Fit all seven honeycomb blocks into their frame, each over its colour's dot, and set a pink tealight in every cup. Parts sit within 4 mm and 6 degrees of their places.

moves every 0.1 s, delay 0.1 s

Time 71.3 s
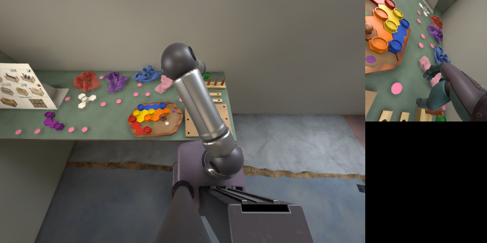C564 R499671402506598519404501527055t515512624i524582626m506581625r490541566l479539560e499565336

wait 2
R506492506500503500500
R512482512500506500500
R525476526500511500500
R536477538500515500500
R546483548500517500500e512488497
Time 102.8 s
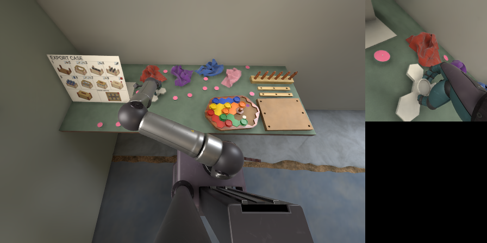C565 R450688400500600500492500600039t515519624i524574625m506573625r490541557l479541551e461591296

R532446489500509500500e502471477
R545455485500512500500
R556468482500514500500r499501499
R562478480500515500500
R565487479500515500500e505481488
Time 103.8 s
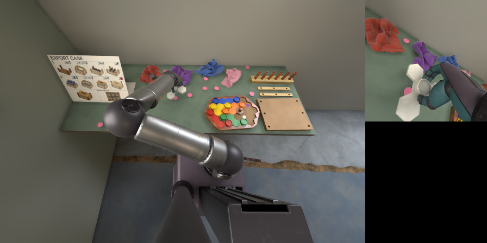C565 R494667386500600501529499596039t515519624i524574625m506573625r490543556l478542551e467570286

R567499478500515500500
R567499478500515499500
R566499478499515500500
R567500478499516500500e520484520
R567500478500516500500e523483523
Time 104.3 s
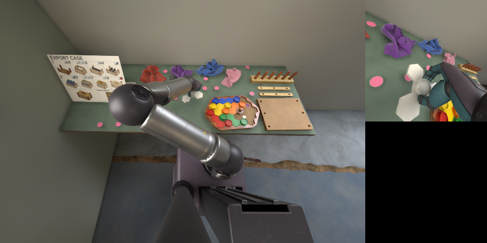C565 R522666377500600500550500587039t515519624i524574625m506573625r490543556l478542551e475561293

R567500478500515499500e527482525
R567500478500515499500e535479527
R567500478500515500500e542477528
R567500478500515500500e540482527
R567499478500515500500e527496528
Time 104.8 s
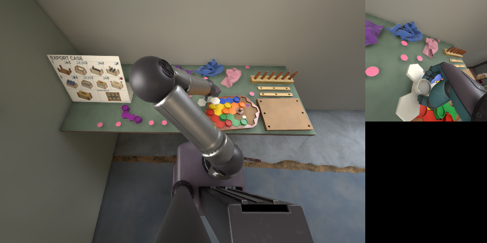C565 R550666368500600501568500573039t515519624i524574625m506573625r490543556l478542551e490552304

R567500477500515499500e514509529
R566499478500515499500e510516532
R566500478500515500500e515517535
R567500478500515500500e522516537
R567501478500515500500
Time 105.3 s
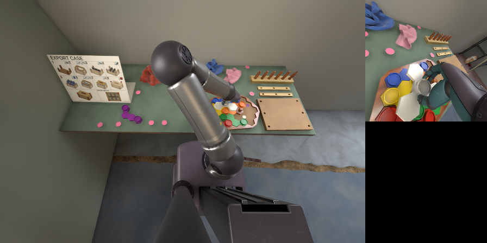C565 R578667359500600500583500556039t515519624i524574625m506573625r490543556l478542551e497557318

R567502478500515500500
R566505478500514500500
R563509479500513500500
R550516483500510499500
R533521488501507499500
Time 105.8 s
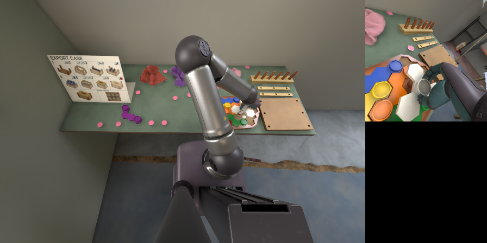C565 R605669350500600500593500538039t515519624i524574625m506573625r490543556l478542551e513565334

R516517493
R507509497
hold
hold
hold
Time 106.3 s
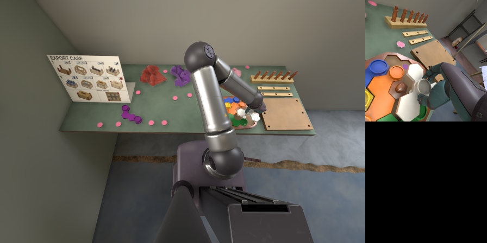C565 R612674348501600501594499534039t515519624i524574625m506573625r490543556l478542551e515572339

hold
Ri498491498m501493498
R500500499
R499500500
hold
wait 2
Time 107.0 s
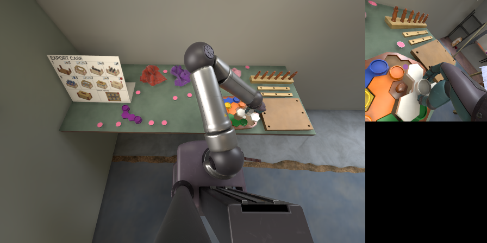C565 R611674348501600501594499534039t515519624i523574625m507573625r490543556l478542551e515572339

R501509497499502500500
R501518496499503500500
R500525495499503500500
R500525496500503500500
R500518497
